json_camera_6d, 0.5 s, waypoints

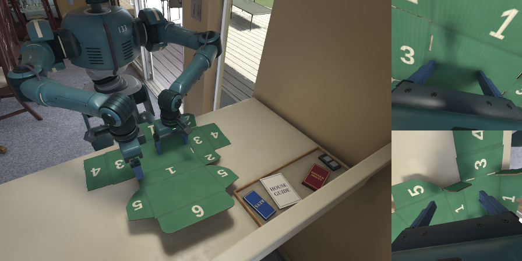R -182 88 685, -1 65 76, -41 -69 59, 103. L -90 59 877, -3 75 67, -86 32 -40, 100. Base. Camera 646, 3 -75 -66
{"right": {"position": [-0.182, 0.088, 0.685], "rotation": [-0.911, 0.306, -0.277, -0.413, -0.692, 0.592], "gripper": 0.103}, "left": {"position": [-0.090, 0.059, 0.877], "rotation": [0.510, 0.585, -0.631, -0.859, 0.320, -0.399], "gripper": 0.100}, "base": [0.000, 0.000, 0.000]}

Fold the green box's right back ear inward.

{"right": {"position": [-0.191, 0.091, 0.694], "rotation": [-0.908, 0.256, -0.331, -0.411, -0.693, 0.592], "gripper": 0.110}, "left": {"position": [-0.090, 0.075, 0.891], "rotation": [0.511, 0.585, -0.630, -0.859, 0.321, -0.398], "gripper": 0.100}, "base": [0.000, 0.000, 0.000]}
